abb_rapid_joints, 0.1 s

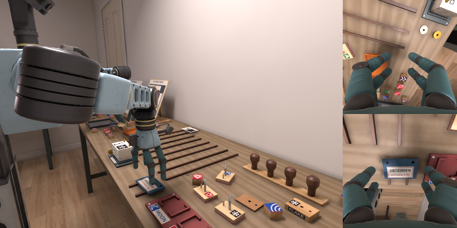R joints 66 89 -82 139 -102 80 -42, 313 -298 58, 0 0 -100, 4 -100 0, 94, tips 19 -55 131, 19 55 131, -19 55 131, -19 -55 131. L joints 88 44 -88 120 -92 91 -89, 391 118 125, 1 0 -100, -97 -25 -1, 33, tips 18 24 131, 19 -25 131, -19 -25 131, -19 25 131. Torso joints 711. Base. Camera 90 -822 357, 50 84 -22, 85 -52 -4
T_ROB_R: MoveAbsJ [65.8,89.3,-81.8,138.6,-102.2,79.7,-42.1], vmax, fine, tool0;
T_ROB_R: g_MoveTo 94.2;
T_ROB_R: Set_thumb [18.5,-55.1,131.0];
T_ROB_R: Set_index [18.6,55.3,131.2];
T_ROB_R: Set_middle [-18.6,55.4,131.2];
T_ROB_R: Set_ring [-18.6,-55.5,131.3];
T_ROB_L: MoveAbsJ [87.7,44.4,-88.1,120.5,-91.9,90.7,-89.2], vmax, fine, tool0;
T_ROB_L: g_MoveTo 33.2;
T_ROB_L: Set_thumb [18.5,24.1,131.1];
T_ROB_L: Set_index [18.6,-25.3,131.1];
T_ROB_L: Set_middle [-18.6,-25.3,131.1];
T_ROB_L: Set_ring [-18.6,25.1,130.9];
Set_torso [711.3];
Set_base [0.0,0.0,0.0];

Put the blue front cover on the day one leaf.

T_ROB_R: MoveAbsJ [64.7,88.7,-82.7,137.7,-103.8,78.4,-42.1], vmax, fine, tool0;
T_ROB_R: g_MoveTo 94.7;
T_ROB_R: Set_thumb [18.5,-55.3,130.9];
T_ROB_R: Set_index [18.6,55.7,131.1];
T_ROB_R: Set_middle [-18.6,55.7,131.2];
T_ROB_R: Set_ring [-18.6,-55.8,131.2];
T_ROB_L: MoveAbsJ [87.6,44.3,-88.2,120.4,-92.0,90.7,-89.1], vmax, fine, tool0;
T_ROB_L: g_MoveTo 26.9;
T_ROB_L: Set_thumb [18.5,20.1,130.1];
T_ROB_L: Set_index [18.6,-19.3,130.1];
T_ROB_L: Set_middle [-18.6,-19.3,130.1];
T_ROB_L: Set_ring [-18.6,20.1,129.9];
Set_base [0.1,0.0,0.0];
